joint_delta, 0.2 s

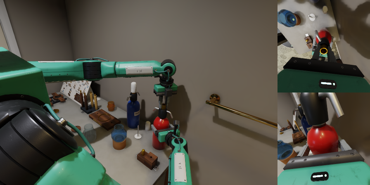R joints 27 35 -41 85 -61 29 -79, 681 -131 144, 54 83 -16, 84 -54 -1, 89. L joints 82 -9 -76 49 -106 96 114, 679 -134 281, -1 0 -100, 84 -54 -1, 24. Torso joints 667. Base. Camera 58 -484 700, 68 58 -44, 66 -75 3

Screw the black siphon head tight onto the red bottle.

R499500501500501501498483 L506499486496512495201489 B500500500
